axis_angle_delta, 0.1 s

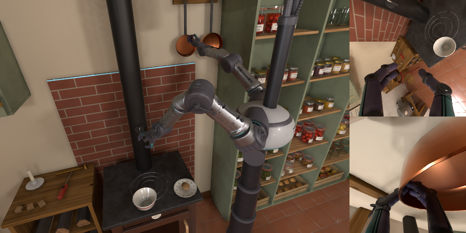R 518 -449 1681, 77 -51 38, 58 32 -75, 0, tips 0 -5 95, 8 3 96, -8 6 96. L 452 230 1320, 70 -13 -70, -69 12 -71, 32, tips 0 22 96, 8 -21 97, -8 -21 97. Camera -24 793 1838, 42 -77 -48, -89 -46 -4

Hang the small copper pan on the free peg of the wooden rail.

right position: 0.0 -0.1 0.0; rotation: 0.91 -0.41 -0.02 0.2; thumb: 0.0 2.3 -1.8; index: 0.0 -1.1 -0.6; middle: 0.0 -2.4 -1.7
left position: 0.0 0.0 0.0; gripper: 3.2; thumb: 0.0 -0.1 0.0; index: 0.0 0.0 0.0; middle: 0.0 0.0 0.0
